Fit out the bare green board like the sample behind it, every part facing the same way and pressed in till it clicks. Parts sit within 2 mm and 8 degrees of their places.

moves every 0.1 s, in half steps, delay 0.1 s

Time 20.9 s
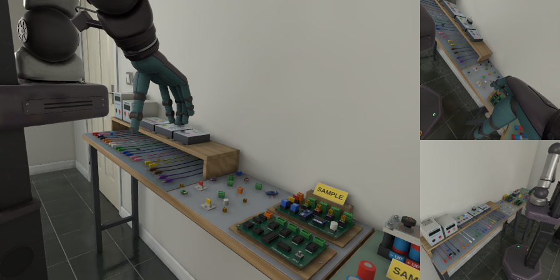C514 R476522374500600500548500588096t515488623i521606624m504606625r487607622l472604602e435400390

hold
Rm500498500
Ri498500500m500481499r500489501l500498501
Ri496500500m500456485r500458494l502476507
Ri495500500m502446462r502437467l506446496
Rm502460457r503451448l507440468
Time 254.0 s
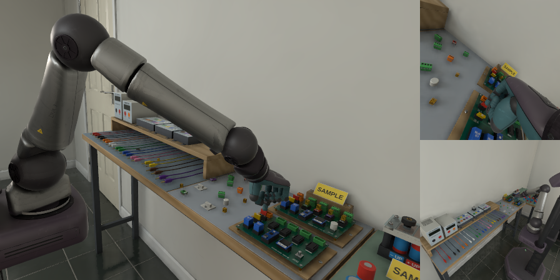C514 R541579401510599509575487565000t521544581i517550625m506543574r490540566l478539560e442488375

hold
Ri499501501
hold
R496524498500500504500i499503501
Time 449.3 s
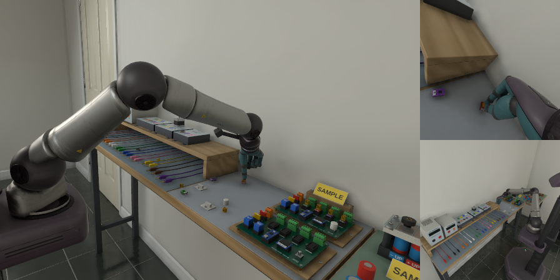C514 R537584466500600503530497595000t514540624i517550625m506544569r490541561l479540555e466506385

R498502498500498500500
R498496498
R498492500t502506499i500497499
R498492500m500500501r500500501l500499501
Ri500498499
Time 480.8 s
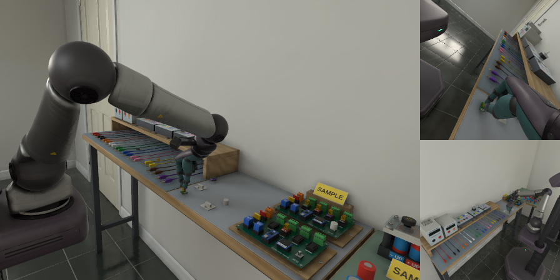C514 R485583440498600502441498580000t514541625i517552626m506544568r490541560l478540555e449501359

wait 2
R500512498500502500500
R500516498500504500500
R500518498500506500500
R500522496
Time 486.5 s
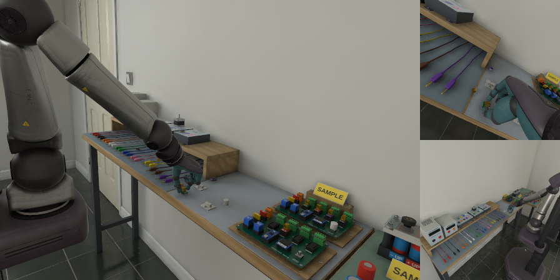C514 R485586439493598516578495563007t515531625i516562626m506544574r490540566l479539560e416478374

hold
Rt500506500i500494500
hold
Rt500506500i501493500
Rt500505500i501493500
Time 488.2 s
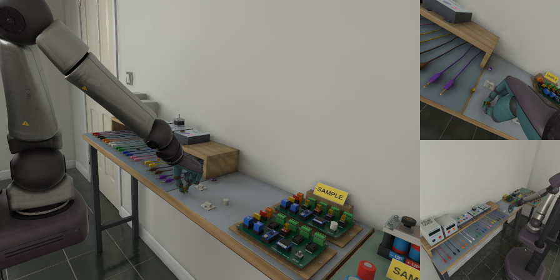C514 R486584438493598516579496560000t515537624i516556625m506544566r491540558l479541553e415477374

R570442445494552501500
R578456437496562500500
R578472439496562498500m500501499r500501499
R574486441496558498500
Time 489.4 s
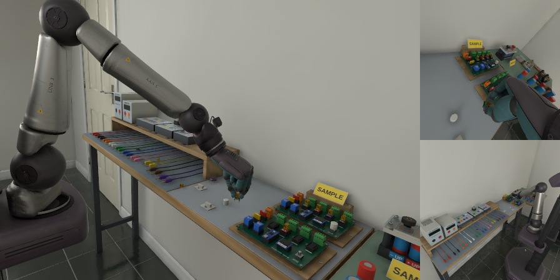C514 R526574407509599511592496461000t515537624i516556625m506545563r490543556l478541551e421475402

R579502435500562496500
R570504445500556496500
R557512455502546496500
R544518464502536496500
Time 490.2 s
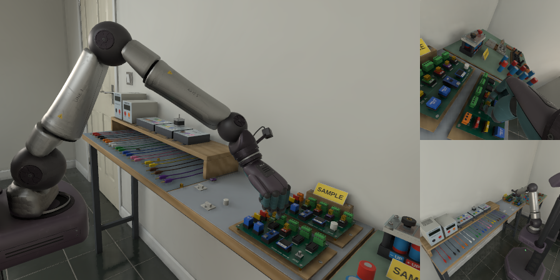C514 R546579392516598507561495421000t515537624i516556625m506545563r490543556l478541551e441484410

hold
hold
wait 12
R498500500500504502500
R498500500498506502500
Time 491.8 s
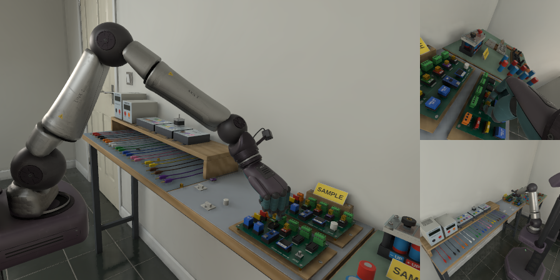C514 R546579392517598507561495421000t515537624i516556625m506545563r490543556l478541551e442484411

R500502502
R500502502
R498504500t503512496
hold
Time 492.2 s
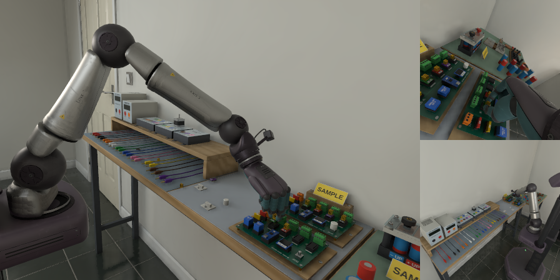C514 R546580393516599505559495420000t515537624i516556625m506545563r490543556l478541551e443485412

R498504498
R498504500
hold
hold
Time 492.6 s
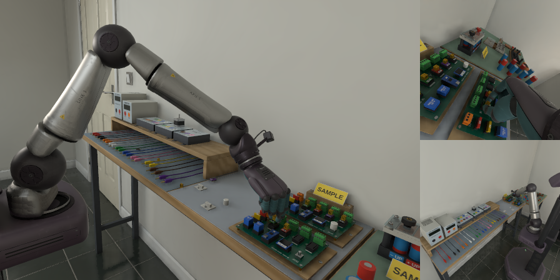C514 R546580392516599505559495420000t516537624i516556625m506545563r490543556l478541551e443485412

hold
hold
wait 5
R498500498502492502500
R498502498502486502500
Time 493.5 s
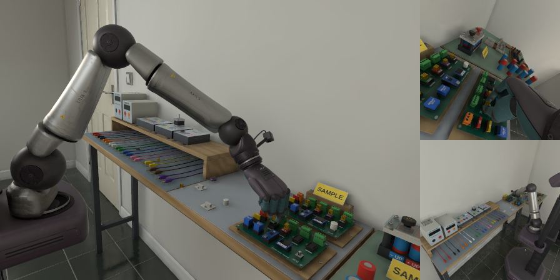C514 R546581392516599505560495420000t516537624i516556625m506545563r490543556l478541551e443485412

R498504496502486500500
R496504498502492500500
R498506498
Rt500512496
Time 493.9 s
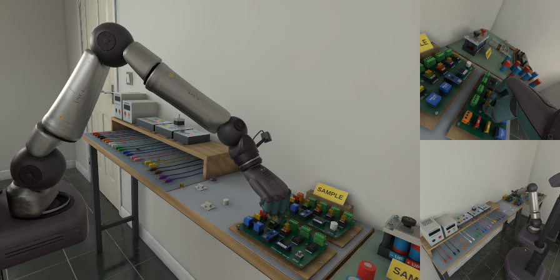C514 R546581392515599507565496424000t517537624i516556625m506545563r490543556l478541551e443485410

R498506500
R496506502
hold
R494506499
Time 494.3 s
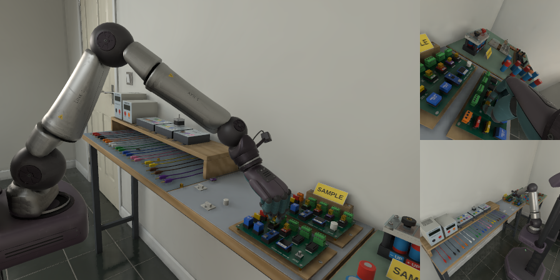C514 R546581392515599508565496424000t516537624i516556625m506545563r490543556l478541551e443485409

hold
R496508498
hold
R498510500
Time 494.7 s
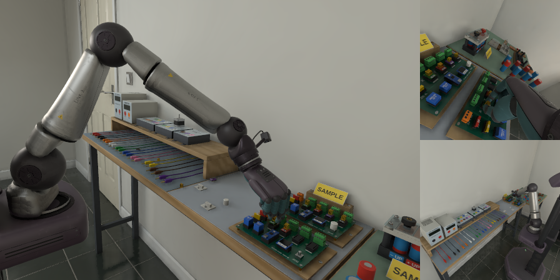C514 R545581392515599508565496424000t516537624i516556625m506545563r490543556l478541551e442484410

R496516500
R496522500
R494522499
hold
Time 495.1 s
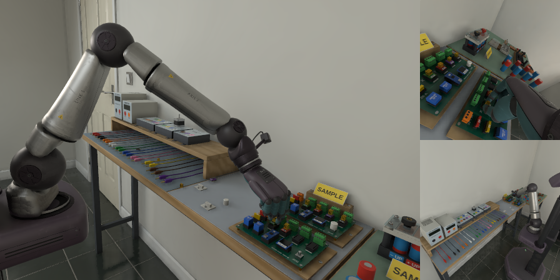C514 R546582392516598508565496424000t516537624i516556625m506545563r490543556l478541551e443485410

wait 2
R496514500
R496512500
R498506500t499512496i502487495
R498500500t499509498i502490497
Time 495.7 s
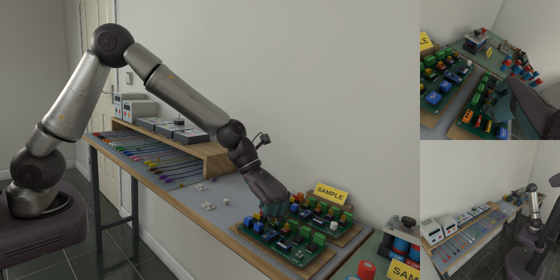C514 R545582392516598508565496424000t516537624i516556625m506545563r490543556l478541551e443485410

R498498500t500503499i501497499
Rt501499500i500501500
Rt500497500i499503500
Rt500497500
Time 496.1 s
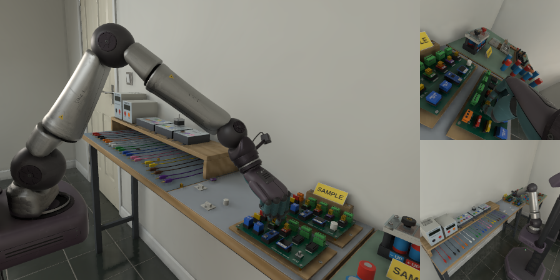C514 R545582392515599508565496424000t516536624i516558626m506545563r490543556l478541551e443485410

hold
hold
Ri500501500
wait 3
R494470503
R487444511500496500500i500501500
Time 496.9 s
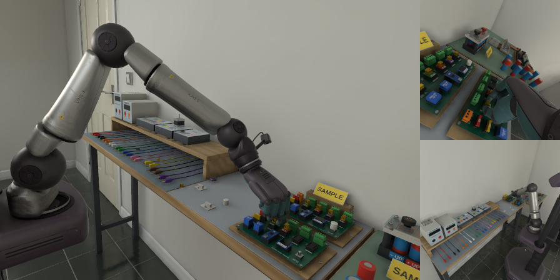C514 R545582392515599508565496424004t516534624i516560626m506545563r490543556l478541551e443485410

R472436523498478500500t500499500i500502500m500500502r500499502l500499501
R458452534494456499500l501498502
R445474547492438499500t499498500m500499507r500498506l501498505
R438488554490430499500m500500505r500499504l500500504
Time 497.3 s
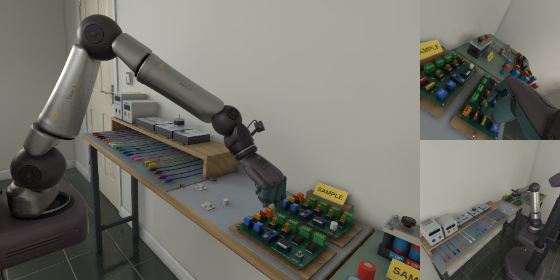C514 R542573396514599508573495432005t516533624i516561626m506545564r490542557l478540552e435480407

R432496562492428499500m500497505l500500503
R432498562492428497500m500499504r500500502l500500502
R432498562492430497500
R432498560492430499500m500500502r500500502l500500502
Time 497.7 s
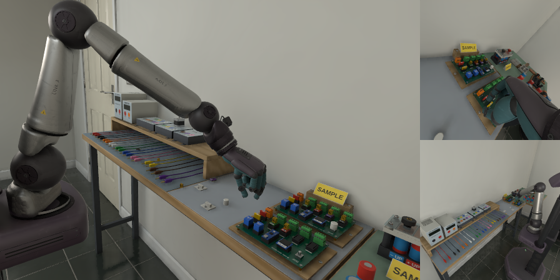C514 R530572406511599508595492469005t515532624i516562626m507542571r490541562l478540556e423476401

R434500558492432499500m500501502r500500502
R436500556492432499500r500500502l500500502
R436500558494432499500e473500447
R434498562496430500500r500499501l501500501e479502444
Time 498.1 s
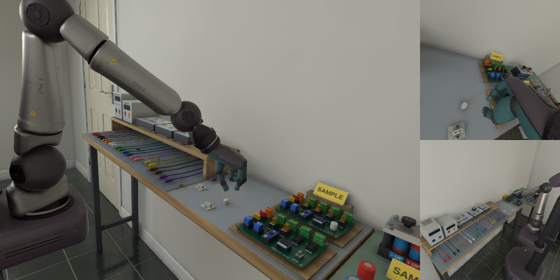C514 R519572417509599506599491511006t515532624i516562626m507543574r490541564l478539559e416474392

R433498564498428500500r500499501
R431498564498426500500
R432496562498426500500
R431496564498426500500
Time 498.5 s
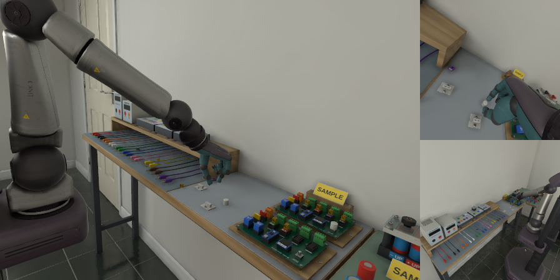C514 R507572427506600506585491551006t515532624i516562626m507544574r490540566l479539560e413475382

R434498562498428502500
R436502562498430502500
R438514560498444502500
R438528562498464502500
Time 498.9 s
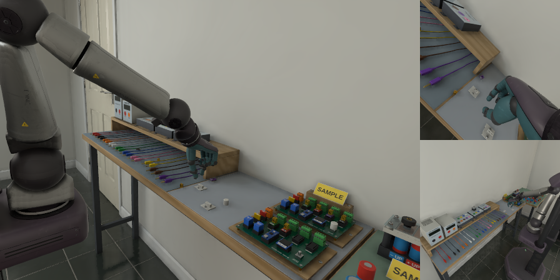C514 R495572438504600506555493583006t515532624i516562626m507544574r490540566l479539560e416478371

R444538557500482500500
R453540550500492500500
R469536533
R482528520
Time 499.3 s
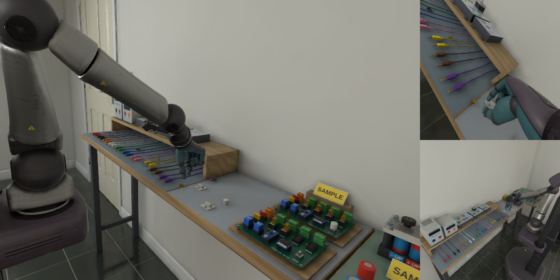C514 R485578449503600505541494591006t515532624i516562626m507544574r490540566l479539560e421480370

R491518507
hold
hold
hold
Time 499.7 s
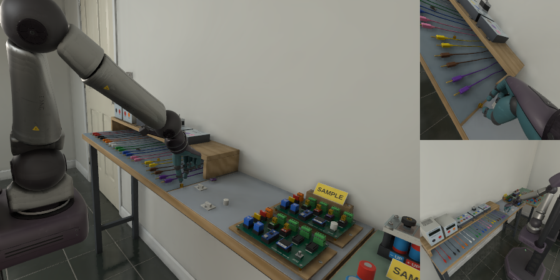C514 R483582451502600505540494591006t515532624i516562626m507544574r490540566l479539560e423481371

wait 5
R496510502
R492520503
R492526503502500498500
R494524501
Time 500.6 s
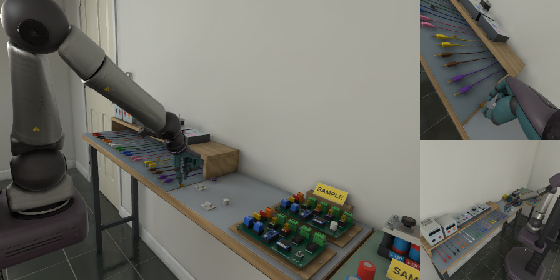C514 R482584451502600505540494591006t515532624i516562626m507544574r490540566l479539560e425481371

R496518500
R498512500
R498508500
hold
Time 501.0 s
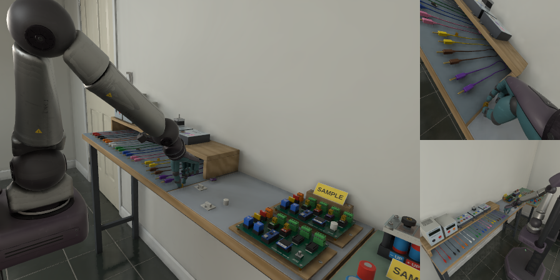C514 R482587452503600506540493591006t515532624i516562626m507544574r490540566l479539560e428483370

hold
Rt499504500i500494500
hold
Ri501494500
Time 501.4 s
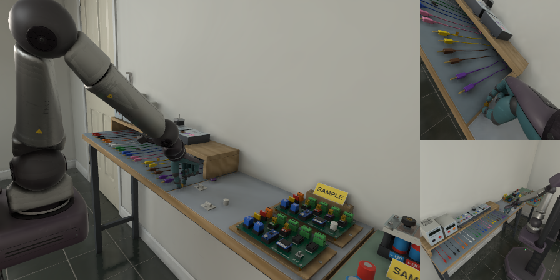C514 R482588452503600506540493591005t515532624i516561626m507544574r490540566l479539560e428483370

Rt500504500i501494499
Rt501502500i501496499
Rt501507498i501492497m500500498r500500499l500500499
Rt502512496i502488495m500500497r500500497l500500497
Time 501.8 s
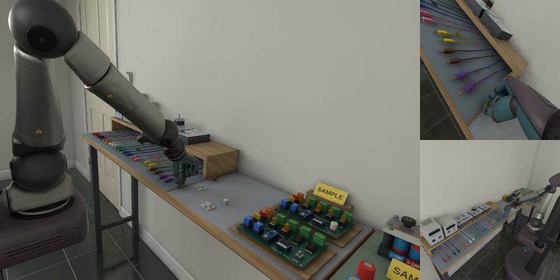C514 R482588452503600506540493591000t514535625i516556626m507544574r490540566l479539560e428483370

Rt502513495i502488495m500500497
Rt502513495i502487495m500500497r500500497l501500497
Rm500500497r500500497
Rm500500497r500500497l501501498
